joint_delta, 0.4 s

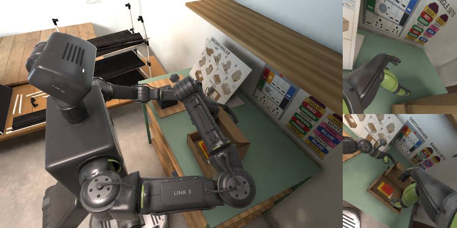R joints 89 23 -66 116 63 -106 75, 436 -30 1045, -4 -1 -100, 99 12 -4, 64, tips 15 7 125, 24 86 125, 7 86 125, -10 40 66, -21 40 59. L joints 49 21 -47 63 81 -37 39, 647 24 851, -3 -89 -45, -99 -5 16, 90, tips 15 6 124, 24 -100 126, 6 -99 126, -10 -40 66, -21 -39 60. Torso joints 377. Base. Camera 131 -437 1611, 26 62 -74, 92 -40 -1

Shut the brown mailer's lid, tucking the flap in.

R614465397268566595442499t500500500i500500500m500500500r500500500l500500500 L502440476478478519511499t500500500i500500500m500500500r500500500l500500500 B500500500
